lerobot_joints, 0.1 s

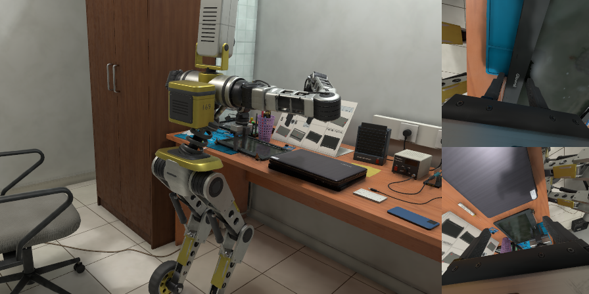R joints 96 92 -82 132 -68 79 148, 312 -270 970, 13 40 -91, -95 30 0, 110. L joints 67 26 -90 116 -112 92 -5, 321 54 778, -1 3 -100, 100 -9 -2, 46. Torso joints 348. Base. Camera -1081 -1085 1320, 71 64 -29, 68 -73 4
{"right_j1.pos": 95.6, "right_j2.pos": 92.5, "right_j3.pos": -82.1, "right_j4.pos": 131.8, "right_j5.pos": -68.0, "right_j6.pos": 79.2, "right_j7.pos": 147.7, "right_grip.pos": 100, "left_j1.pos": 67.4, "left_j2.pos": 26.1, "left_j3.pos": -90.3, "left_j4.pos": 115.9, "left_j5.pos": -111.9, "left_j6.pos": 91.6, "left_j7.pos": -5.0, "left_grip.pos": 42, "t1.pos": 348.1, "forward.pos": 0.0, "left.pos": 0.0, "turn_left.pos": 0.0}

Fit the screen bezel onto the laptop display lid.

{"right_j1.pos": 95.6, "right_j2.pos": 92.5, "right_j3.pos": -82.1, "right_j4.pos": 131.8, "right_j5.pos": -68.0, "right_j6.pos": 79.2, "right_j7.pos": 147.7, "right_grip.pos": 100, "left_j1.pos": 68.0, "left_j2.pos": 26.1, "left_j3.pos": -89.8, "left_j4.pos": 116.4, "left_j5.pos": -111.1, "left_j6.pos": 92.3, "left_j7.pos": -4.8, "left_grip.pos": 42, "t1.pos": 348.1, "forward.pos": -0.1, "left.pos": 0.0, "turn_left.pos": 0.0}
